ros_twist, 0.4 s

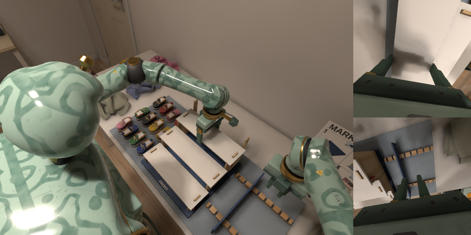R 503 -311 211, 0 0 -100, -1 -100 0, 26. L 538 -12 158, 0 0 -100, -100 0 0, 93. Base. Camera 145 -281 799, 42 50 -76, 75 -66 -2

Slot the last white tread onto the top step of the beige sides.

right_twist: {linear: {x: 0.000, y: 0.000, z: 0.000}, angular: {x: 0.00, y: 0.00, z: 0.00}}
right_gripper: {position: 0.026}
left_twist: {linear: {x: 0.002, y: 0.000, z: 0.000}, angular: {x: 0.00, y: 0.00, z: 0.00}}
left_gripper: {position: 0.110}
cmd_vel: {linear: {x: 0.000, y: 0.000}, angular: {z: 0.000}}
